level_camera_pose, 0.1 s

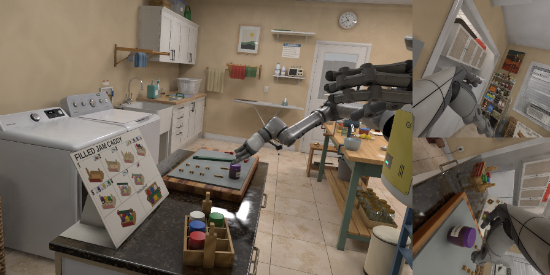R 172 402 1304, -65 71 27, -38 0 -92, 40, tips 12 12 134, 16 89 136, 6 47 80, -11 44 71. L 221 30 468, -76 34 56, 65 40 64, 104, tips 9 10 133, 25 -112 135, 6 -113 135, -11 -113 131. Base. Camera 1465, 2 23 97, 100 -9 0
R543601576435571527462500408040t500500500i500500500m500500500r500500500 L555507367424534556565540564104t500500500i500500500m500500500r500500500 B500500500

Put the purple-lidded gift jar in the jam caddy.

R543602576435571527462500408040i500499500
